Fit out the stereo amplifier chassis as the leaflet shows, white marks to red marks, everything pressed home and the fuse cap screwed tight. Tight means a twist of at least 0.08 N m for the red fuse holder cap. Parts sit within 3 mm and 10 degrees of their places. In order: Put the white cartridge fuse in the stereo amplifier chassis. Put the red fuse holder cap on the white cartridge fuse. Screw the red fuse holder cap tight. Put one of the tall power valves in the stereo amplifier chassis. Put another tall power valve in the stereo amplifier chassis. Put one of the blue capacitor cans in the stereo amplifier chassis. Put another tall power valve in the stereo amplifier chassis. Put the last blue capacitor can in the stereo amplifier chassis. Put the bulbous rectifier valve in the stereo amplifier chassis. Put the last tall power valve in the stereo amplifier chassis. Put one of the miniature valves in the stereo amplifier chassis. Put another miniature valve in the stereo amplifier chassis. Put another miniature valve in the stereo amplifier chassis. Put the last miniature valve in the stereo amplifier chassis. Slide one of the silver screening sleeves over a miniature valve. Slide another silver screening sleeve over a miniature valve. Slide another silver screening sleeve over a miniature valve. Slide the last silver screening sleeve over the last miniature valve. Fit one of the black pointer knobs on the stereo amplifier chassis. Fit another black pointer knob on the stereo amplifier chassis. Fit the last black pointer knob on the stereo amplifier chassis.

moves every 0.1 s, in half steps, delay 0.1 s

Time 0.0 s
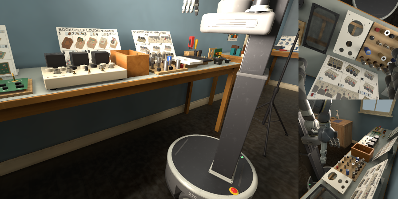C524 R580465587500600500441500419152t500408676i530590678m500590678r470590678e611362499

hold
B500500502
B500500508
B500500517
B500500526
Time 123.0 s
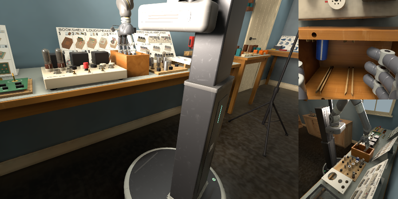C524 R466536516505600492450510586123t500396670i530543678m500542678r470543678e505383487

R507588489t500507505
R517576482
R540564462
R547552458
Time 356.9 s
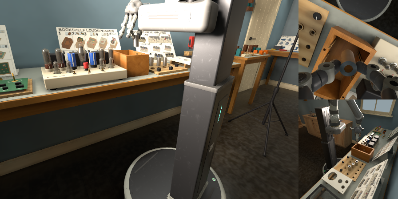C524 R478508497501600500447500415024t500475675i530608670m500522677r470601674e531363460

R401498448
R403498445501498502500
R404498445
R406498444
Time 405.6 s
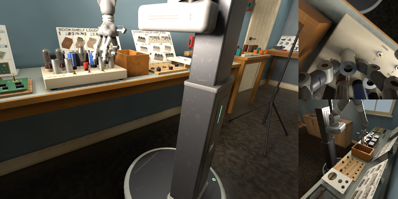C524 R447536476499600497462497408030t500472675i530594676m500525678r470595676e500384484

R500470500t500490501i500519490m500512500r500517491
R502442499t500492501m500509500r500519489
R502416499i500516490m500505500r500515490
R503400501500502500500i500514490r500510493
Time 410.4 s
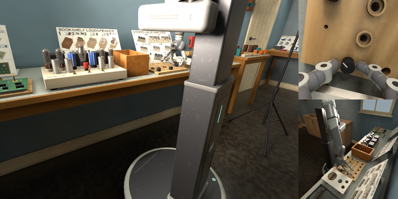C524 R556558557500600500425500566032t500470675i530623658m500526677r470622659e559404506

Rt500502501m500498501
Rt500503501
Rt500504501m500496501
Rt500505500m500495500r500503497
Rt500506500m500494500
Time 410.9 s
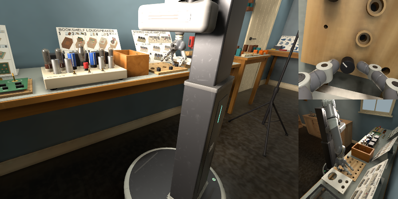C524 R556558557500600500425500566032t500471676i530624657m500527678r470622660e559404506

Rt500506500m500494500
Rt500505500m500494500
Rt500505498m500491497r500503497
Rt500515494i500494505m500475490r500500499
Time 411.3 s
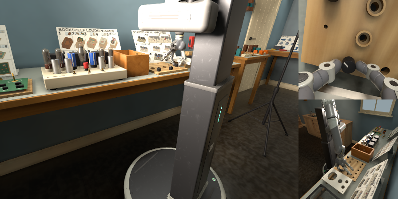C524 R556558557500600500425500566025t500475676i530624657m500524679r470621660e559404506

Rt500524489i500493506m500461480r500496503
Rt500527487i500493506m500458477r500494505
Rt500528487i500492506m500458477r500494504
Ri500492506r500496503
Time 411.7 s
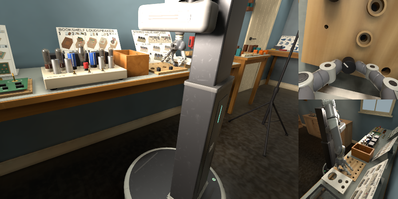C524 R556558557500600500425500566021t500478675i530619662m500521678r470614666e559404506

Rt500527488i500492506r500496503
Ri500492505r500494504
Ri500492505r500497502
Ri500492505
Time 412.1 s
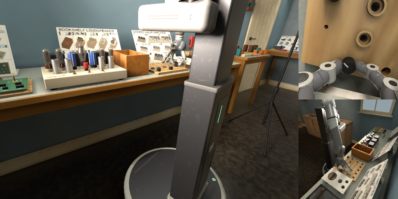C524 R556558557500600500425500566020t500478675i530610669m500521678r470610669e559404506

Ri500492505r500499500
hold
R500498500r500497501
R500490500i500499500r500495503
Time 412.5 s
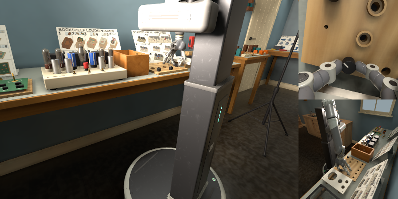C524 R556558557500600500425500566020t500478675i530601674m500521678r470607671e559404506

R500472500r500494503
R497450499i500499500r500494503
R494424496500504500500i500498501
R487408492498508501500i500497501r500496502
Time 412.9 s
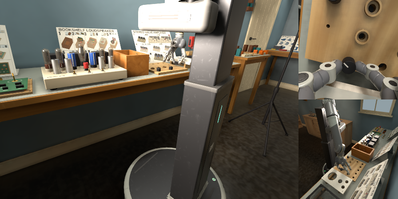C524 R556552557500600500425500566020t500478675i530599675m500522678r470600674e559400503

R459420476498522501500
R430444457500538500500
R411464447500548500500i500498501r500498501e439452467
R408474443498552501500
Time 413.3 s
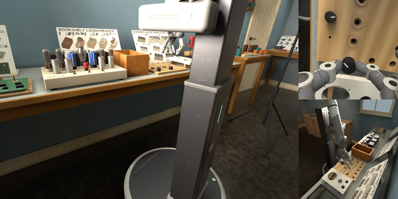C524 R550536553500600500434500575020t500478675i530596676m500521678r470597676e551386493

R410478443498552501500
R410476443498550501500
R411476438498550501500
R412478436500552500500
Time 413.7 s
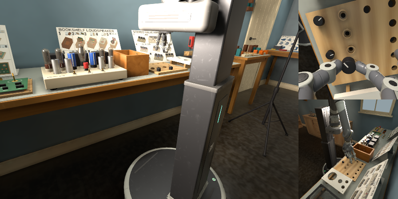C524 R528530539500600500472500596020t500478675i530594677m500521678r470595676e537377486

R412478436500552500500
R414476435498550501500
R414476435498550501500
R416478435498550501500
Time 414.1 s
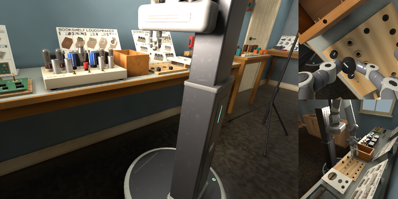C524 R508525524500600500512500599020t500478675i530594677m500521678r470595676e523371475

R417478432500550500500
R419478430500550500500
R418478428498550501500
R420478429498552501500
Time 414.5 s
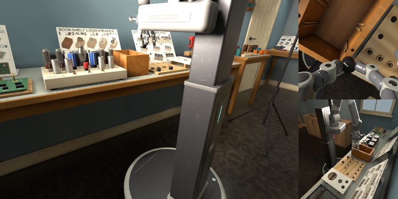C524 R490520509501600501548499588020t500478675i530594677m500521678r470595676e514366462

R422478428500550500500
R422476426500550500500e492490454
R423476424499550503500
R424478426499550503500
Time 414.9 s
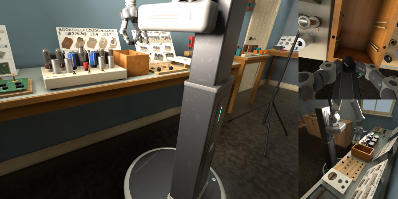C524 R473514493501600500578499563020t500478675i530594677m500521678r470595676e509364450

R425478423498550501500
R424478421500550500500
R426478421500550500500
R431480421498550501500
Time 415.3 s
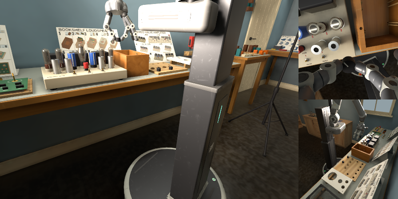C524 R456509475501600500596499529020t500478675i530594677m500521678r470595676e507363442

R434496425499548503500
R442522430499542503500
R463562457498526501500
R485596486
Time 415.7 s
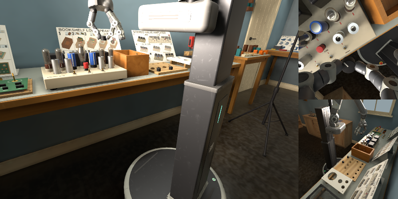C524 R442509458500600500600500493020t500478675i530594677m500521678r470595676e501364436

R497610499
R503606501e412552514
R503586501501500502500e426548505
R501562504
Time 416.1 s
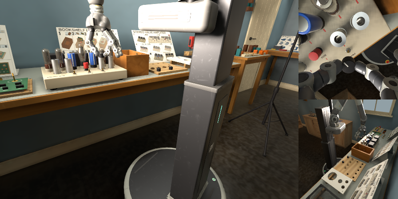C524 R440531456501600499599499489020t500478675i530594677m500521678r470595676e481374439

R503534503
hold
hold
hold
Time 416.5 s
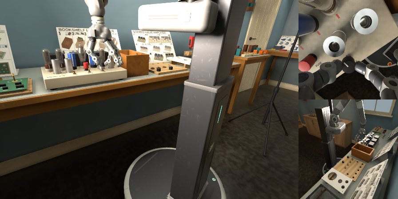C524 R440540456501600500599499489020t500478675i530594677m500521678r470595676e474379441

R498504501499506498500
R496506501499512496500
R498508501499508496500e484510484
R500508500
